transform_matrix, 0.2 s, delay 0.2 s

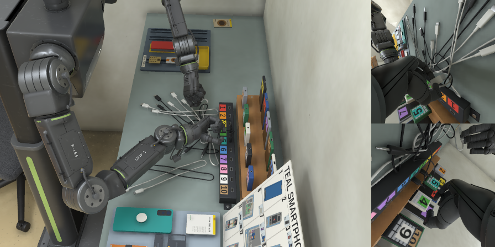R 520 -32 105, 98 -12 -14, 12 99 0, 13, tips 14 21 91, 14 58 91, 5 37 63, -9 34 55, -18 32 50. L 433 150 70, 66 -4 -75, 34 91 25, 4, tips 16 -27 91, 16 -49 92, 6 -38 53, -9 -36 47, -18 -35 43. Base. Camera 492 -991 1109, -7 70 -71, 99 11 0
right matrix: -0.137 0.117 0.984 0.520 0.014 0.993 -0.116 -0.032 -0.990 -0.003 -0.138 0.105; gripper: 0.013; thumb: 0.014 0.021 0.091; index: 0.014 0.058 0.091; middle: 0.005 0.037 0.063; ring: -0.009 0.034 0.055; little: -0.018 0.032 0.050
left matrix: -0.670 0.343 0.658 0.433 0.423 0.905 -0.041 0.150 -0.610 0.251 -0.752 0.070; gripper: 0.004; thumb: 0.016 -0.027 0.091; index: 0.016 -0.049 0.092; middle: 0.006 -0.038 0.053; ring: -0.009 -0.036 0.047; little: -0.018 -0.035 0.043
base: 0.000 0.000 0.000

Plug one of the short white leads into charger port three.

right thumb: 0.014 0.021 0.090; middle: 0.005 0.036 0.063; ring: -0.009 0.034 0.056; little: -0.017 0.032 0.050
left matrix: -0.537 0.119 0.835 0.458 0.185 0.983 -0.021 0.118 -0.823 0.143 -0.550 0.077; gripper: 0.000; thumb: 0.016 -0.042 0.082; index: 0.018 -0.034 0.083; little: -0.018 -0.034 0.044
